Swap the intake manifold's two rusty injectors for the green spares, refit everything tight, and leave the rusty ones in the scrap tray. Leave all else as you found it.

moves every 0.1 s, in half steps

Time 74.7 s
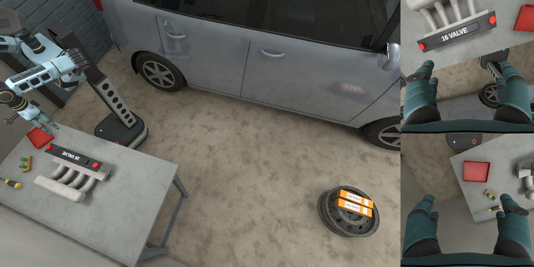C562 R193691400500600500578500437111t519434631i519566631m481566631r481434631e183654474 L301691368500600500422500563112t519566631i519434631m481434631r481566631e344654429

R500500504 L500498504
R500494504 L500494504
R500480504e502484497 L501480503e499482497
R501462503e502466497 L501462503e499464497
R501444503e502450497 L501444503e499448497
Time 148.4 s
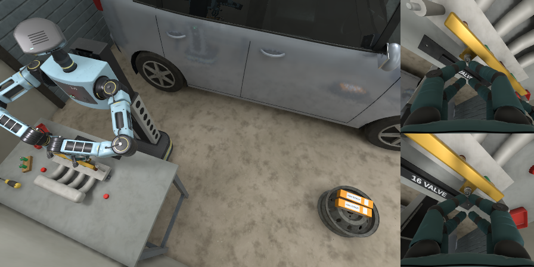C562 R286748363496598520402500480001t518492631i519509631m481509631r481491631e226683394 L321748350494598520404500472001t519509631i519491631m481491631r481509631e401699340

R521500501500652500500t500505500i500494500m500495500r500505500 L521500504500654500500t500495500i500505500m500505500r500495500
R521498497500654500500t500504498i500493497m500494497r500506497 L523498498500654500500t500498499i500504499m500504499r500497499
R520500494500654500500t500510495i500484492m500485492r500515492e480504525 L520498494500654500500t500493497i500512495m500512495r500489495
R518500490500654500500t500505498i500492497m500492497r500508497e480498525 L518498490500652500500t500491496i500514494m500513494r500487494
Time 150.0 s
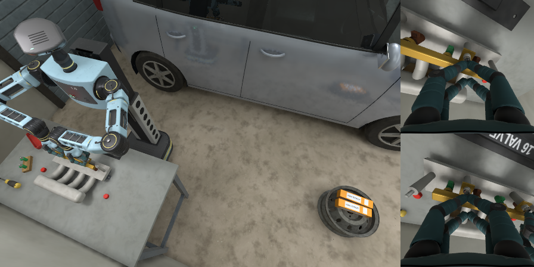C562 R286748353499598479600500494000t518494631i519507631m481506631r481494631e220684401 L322748341501598479600500502000t519507631i519494631m481494631r481506631e396688337

R499500502500522500500t500502499 L497498501500522500500i500504498
Ri500496498
R501500503 L501498503
hold
R501506503 L501506503
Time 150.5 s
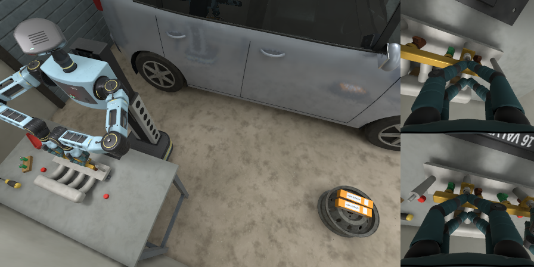C562 R286748354498598480599500489000t518494631i519507631m481506631r481494631e220685400 L322748341500598479600500497000t519506631i519494631m481494631r481506631e397687337

R501516503 L501516503500498500500r500497498
R503520502499474502500 L505520503500472500500t500498499m500503498
R511514502499426502500e491498511 L512516503500426500500
R517510503500384500500t500505498i500492496m500492496r500508496e488494516 L517512506500382500500t500496498i500508496m500507497r500492497
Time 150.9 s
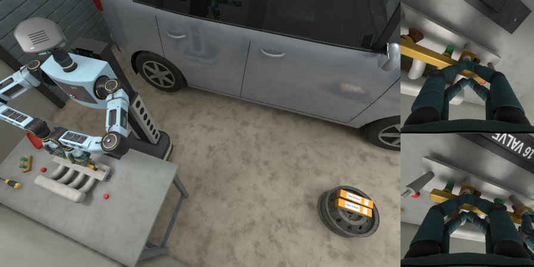C562 R287750354502598479599501512000t518494630i519506630m481506631r481494631e220685401 L323750341504598480598500520000t518506630i519493631m481494630r481507630e396688337

R519510507500358500500t500511494i500483491m500483490r500517490e487494518 L520510510500358500500t501490495i500517491m500517491r500483491
R518510509501350498500t500516491i500476485m500476485r500524485e489496514 L518510513500350500500t501485492i500525485m500524486r500476486
R518508513500346500500t500516492i500476486e492498509 L517508518498346499500
R514508518499346497500e499498502 L513508520498346499500
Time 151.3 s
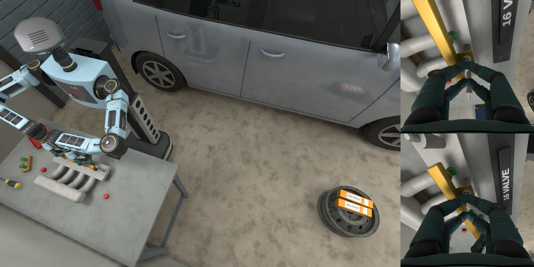C562 R290750356516598489556500583000t518495629i519505630m481505630r481495630e218683403 L326750343517598490549500587000t518505629i519495630m481495630r481505630e392692337

R511508521499346497500e502502497 L508508521499346497500
R507508523499346497500t500516492m500476486r500524485 L504508524501346498500t501485493m500524486r500477486
R502508523501346498500 L500508523501346498500
R498508522501346498500 L495508523501346498500e513520506
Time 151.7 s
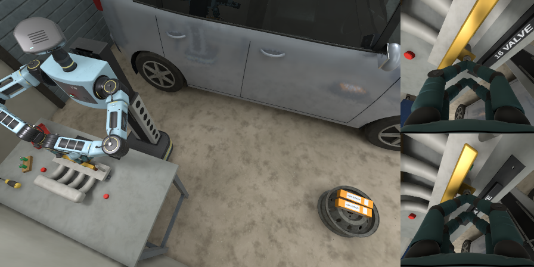C562 R290750359518598505471500596000t518495629i519505630m481505630r481495630e219683402 L326750347518598507463500593000t518504630i519494630m481495630r481505630e392697338

R493508522501346498500r500524486 L490508520501346498500
R490508520501346498500 L487508518501346498500
R485508517503346499500 L484508514503346499500
R483508513503346499500 L482508510503346499500
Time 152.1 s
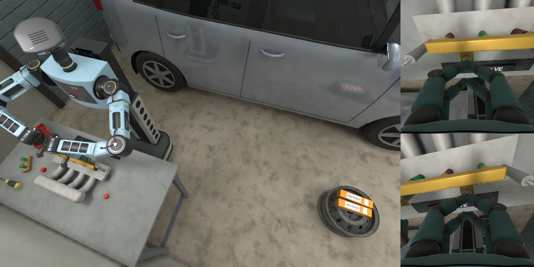C562 R288750362507598517408500539000t519495629i519505630m481505630r481495630e223684397 L323750350505598519405499530000t518504630i519494630m481495630r481505630e396699339

R480508509504346500500e523494474 L480508506503346499500
R479508503504346500500e522488476 L480508502503346499500
R478508501504346500500i500476486 L481508497503346499500
R480508494504346500500 L482508491504346500500
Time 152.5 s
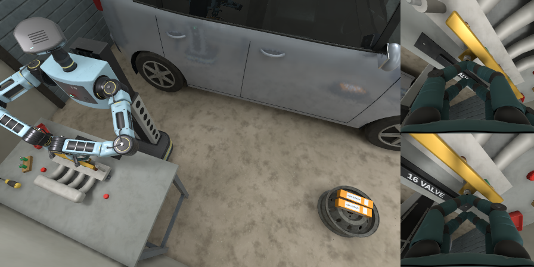C562 R284750362490598517412499453000t519495629i519505630m481505630r481495630e226682394 L320750349489598516416499445000t519505630i519495630m481495630r481505630e401701341

R482508491504346500500 L484508488504346500500t500485492i500524486
R484508488503346502500 L489508484503346502500
R489508484503346502500 L492508483502346501500
R493508481502344501500 L497508482502346501500
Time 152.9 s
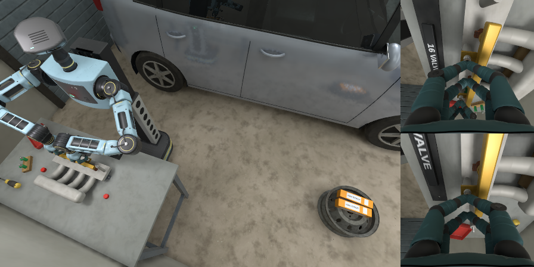C562 R282750359480598503480499402000t518495629i519505630m481505630r481495630e227680393 L318750346480598501489499401000t518505630i519495630m481495630r481505630e404704343

R497508482502344501500e492482509 L502508482502344501500
R503508481501346503500 L506508483501344503500
R506508483501346503500 L511508483501346503500
R507506485501372503500 L510508488501372503500
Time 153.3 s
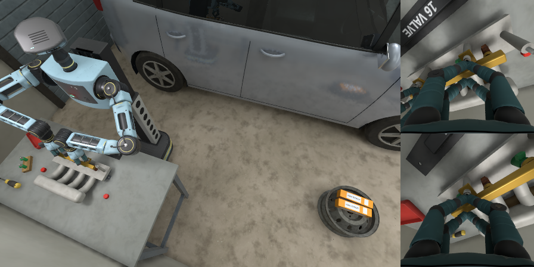C562 R283750355485598487563499423000t518495630i519505630m481505630r481495630e225677395 L319750342485598485570500428000t518505630i519495630m481495630r481505630e402707343

R505508492501420503500 L507508493501418503500
R502508497499462502500t500516492
hold
R498508499499496502500
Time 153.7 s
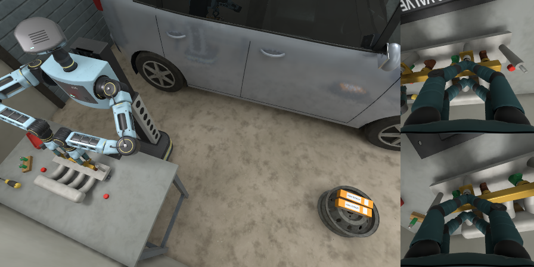C562 R284750355488598483581500441000t518495630i519505630m481505630r481495630e224676396 L320750341489598482585500448000t518505630i519495630m481495630r481505630e401709344

hold
R498506499 L499508502m500523486
R498498499t500511495i500483491m500483490r500517490 L499498502t500490495i500517491m500517491r500483491
R497488501500508500500t500500499i500497498m500497497r500504497 L499490502500508500500t500500499i500504498m500503497r500497498
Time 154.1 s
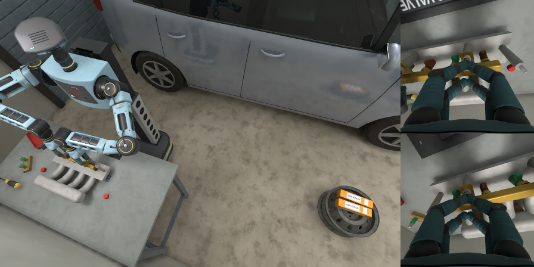C562 R284749355488598483580500441000t518495630i519505630m481505630r481495630e224676396 L320749341489598483585500448000t518505630i519494630m481495630r481505630e400709344

R494488506500550500500t500493501i500506501m500506500r500494500 L494488506500548500500t500507501i500494501m500494501r500506501
R491490514500596500500t500493501i500507501m500507501r500493501 L490490512498596499500t500507501i500493501m500493501r500507501e518474495
R492494521499632502500r500494501 L490494520498632499500e520470494
R493498522499646502500 L493498522499646502500
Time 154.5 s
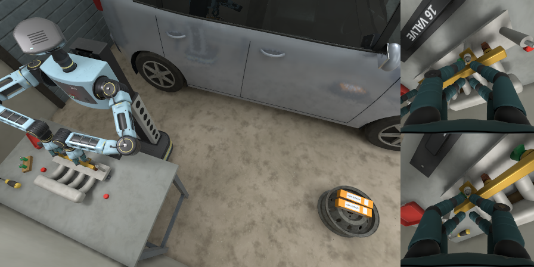C562 R282748357481598492538500408007t518488631i519512631m481512631r481489631e226676395 L318748343482598490547500411008t518512631i519488631m481488631r481512631e403706343

R498498522499652502500 L495498523502650501500
R502500523500652500500 L500500523502652501500
R507500523500652500500e506512494 L502500523500654500500
R509500522499652502500e501508498 L508500521499654502500
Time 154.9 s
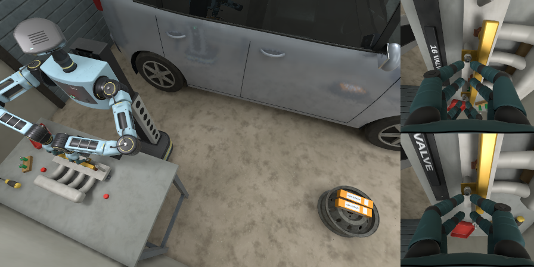C562 R282748360482598510453500412009t518488631i519512631m481512631r481488631e227679393 L318748347482598508461500408009t518512631i519487631m481488631r481513631e404703342

R514500518499652502500 L513498520499654502500
R518500516500652500500t500504500i500495500m500495500r500505500 L515498517499652502500t500495500i500505500m500506500r500495500
R520500510500652500500 L520500513500652500500
R520500506500654500500t500504500i500495500m500495500r500505500 L521500508500652500500t500495500i500505500m500506500r500495500
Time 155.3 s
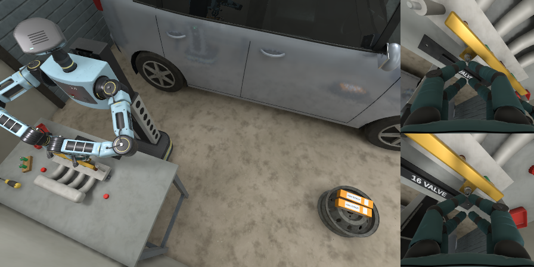C562 R286748363496598520402500480002t518491631i519509631m481509631r481491631e226681394 L321748350494598519404500472001t518508631i519491631m481492631r481509631e401701341

R521500501500654500500t500505500i500495500m500495500r500505500 L521498504500652500500t500495500i500505500m500505500r500495500
R521500497500652500500i500496500m500496500r500504500e478502524 L522500499500654500500t500497499i500505498m500505498r500495498
R519500493500652500500t500502499i500495498m500495498r500505498 L520498494500654500500t500492496i500513494m500513493r500487494
R516500489500652500500t500504498i500493497m500493497r500507497 L518500490500654500500t500491496i500515493m500515493r500485493e469474490
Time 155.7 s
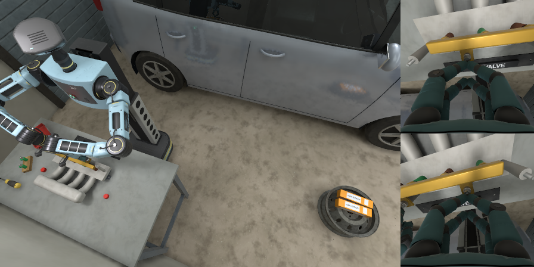C562 R289748362513598516423500564000t518493631i519506631m481506631r481493632e222682398 L325748349511598517418500557000t518505630i519494631m481495631r481506631e395699339

R514498485500652500500 L514498485500652500500t500497499i500506498m500506498r500494498e472458487
R511498483498652499500t500504499 L511498483500652500500i500505498e479458489
R504498482498654499500 L508498479498652499500t500498499m500505498r500495498e484466492
R500498481498654499500 L504498479498652499500i500505498e492474495
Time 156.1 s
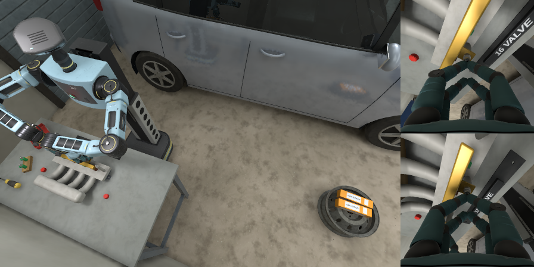C562 R291748358520598499501501600000t518494631i519506631m481506631r481494631e219681402 L327748346520598502492500600000t518506631i519494631m481494632r481507631e392693337

R496500481500654500500 L498500480498652499500e498478496
R492500483501652498500 L495500482500652500500e504478498
R488500485499652497500t500503499i500495498 L489500484500654500500i500504498
R484498488498652499500m500494498 L487498487500654500500r500495498
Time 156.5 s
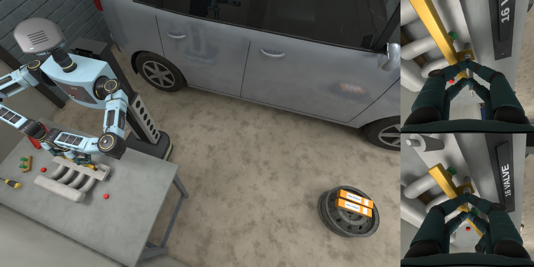C562 R289748355513598484578500563000t518494631i519506631m481506631r481494631e218680403 L325748342514598485572500569000t518506631i519494631m481494632r481507631e392689337

R484498492500654500500 L482498491498652499500
R483498497500646500500m500495498r500505498 L482498496498644499500
R488500500498604499500t500502498m500495497 L487500499498604499500m500504497r500496497
R493500500497556501500 Lt500498499
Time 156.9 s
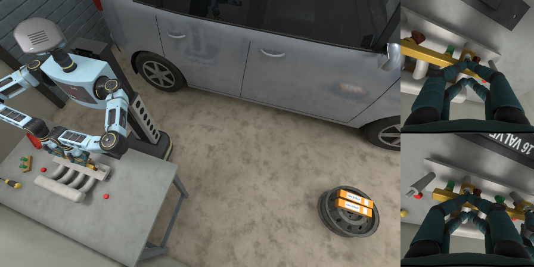C562 R286748354499598479600500494000t518493631i519506631m481506631r481494631e220681400 L322748341500598479600500502000t518506631i519493631m481494631r481507631e396686337

hold
R499498502500506500500 Lr500496498
Ri500496498
hold
Rm500496498
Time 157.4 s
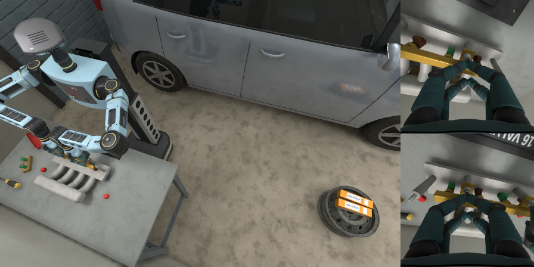C562 R286748353498598479599500489000t518493630i519506631m481506631r481494631e220681400 L322748341499598479600500498000t518506631i519494631m481494630r481507630e397686337

R501506503e502496497 L502504501
R501516503 L502514501500502500500
R505520503500474500500r500504497 L503518502500476500500
R512514503500426500500t500502499 L511514505502428501500
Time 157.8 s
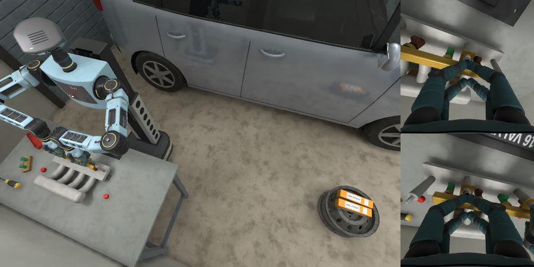C562 R286749353498598479600500492000t518493630i519505630m481507631r481494631e221681400 L322749341500598479600500500000t518506631i519494631m481494630r481507630e396686337

R516510505500384500500t500505498i500493497m500491496r500508496 L517510506503384499500t500495498i500507497m500508497r500492497
R518510509500358500500t500512495i500484492m500482491r500518491e488498516 L520510510501358498500t501489495i500517491m500517491r500483491
R518508513500350500500t500517491i500477486m500475485r500525485e491498511 L518508513499348497500t501484491i500524485m500525485r500476485
R515508517500346500500e494500506 L515508517499346497500t501485492i500524486r500476486
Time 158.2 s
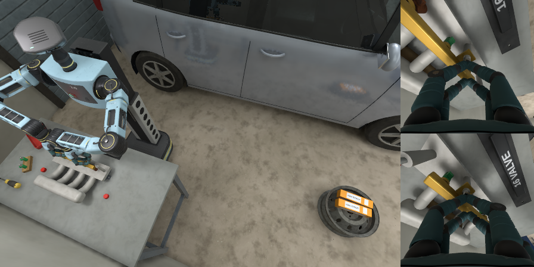C562 R289750355512598484580500560000t518493630i519504630m481505630r481495630e219681402 L325750342513598485575500567000t518505630i519494630m481495630r481506630e393689337

R512508519500346500500e497504501 L512508519499346497500
R508508521500346500500e503508495 L508508521499346497500
R502508523499346497500t500517492i500476486m500475485r500525485e506506490 L504508524499346497500r500476486
R498508522501346498500 L500508523499346497500t501485492m500524485
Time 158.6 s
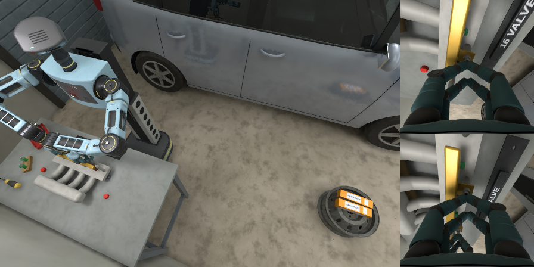C562 R291750358520598499505500600000t518493630i519504630m481505630r481495630e219681402 L327750346520598501496500600000t518505630i519495630m481496630r481506630e392693337

R493508522501346498500 L493508522501346498500
R490508520501346498500 L490508520501346498500
R487508518501346498500 L487508518501346498500
R483508515501344498500 L482508514502346497500
